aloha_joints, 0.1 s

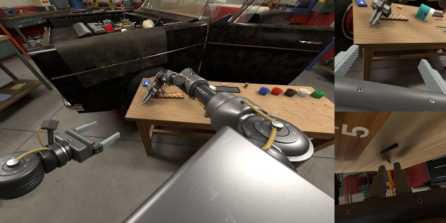R joints 80 29 -131 28 8 79 -109, 684 -314 24, 0 79 -61, -100 0 0, 15. L joints 60 28 -50 137 -63 -31 -74, 443 -17 209, 37 -83 -41, -91 -42 4, 110. Torso joints 588. Camera 112 -51 564, 53 -43 -73, -64 -77 0
[1.047, 0.485, -0.875, 2.390, -1.104, -0.547, -1.287, 1.00, 1.390, 0.504, -2.282, 0.484, 0.142, 1.375, -1.900, 0.13, 0.588]

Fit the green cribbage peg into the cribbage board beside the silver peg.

[1.047, 0.485, -0.876, 2.390, -1.104, -0.547, -1.287, 1.00, 1.374, 0.493, -2.278, 0.483, 0.145, 1.359, -1.901, 0.13, 0.588]
